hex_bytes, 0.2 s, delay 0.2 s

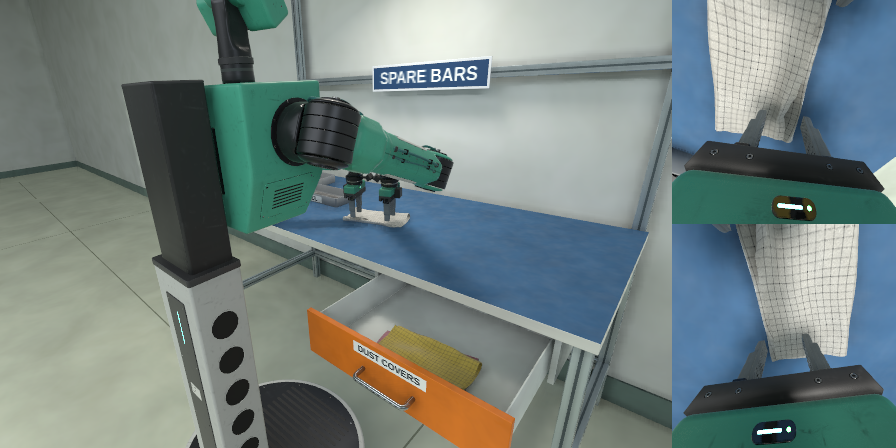R 185 491 1348, 1 100 3, 46 -3 89, 52. L 57 493 1412, 1 100 2, -45 3 -89, 52. Base. Camera 1332, -2 36 93, 100 5 0

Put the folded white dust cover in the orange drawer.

7F07F780180080080086781080180480080080086F800800800
